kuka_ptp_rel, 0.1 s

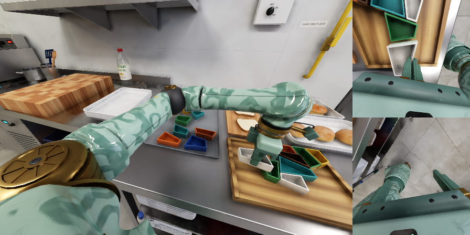R joints 170 72 -129 128 -104 125 -172, 348 -329 1087, 0 0 -100, -1 -100 0, 110. L joints 100 27 -80 94 132 -123 -138, 520 103 962, -1 -1 -100, -93 -37 1, 3. Torso joints 248. Base. Head 50 34. Camera 162 68 1301, 53 64 -56, 77 -64 0

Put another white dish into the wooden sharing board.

L: PTP_REL {A1 -0.25, A2 0.18, A3 -0.01, A4 0.13, A5 -0.34, A6 0.04, A7 -0.12}
L: GRIP(0.1)
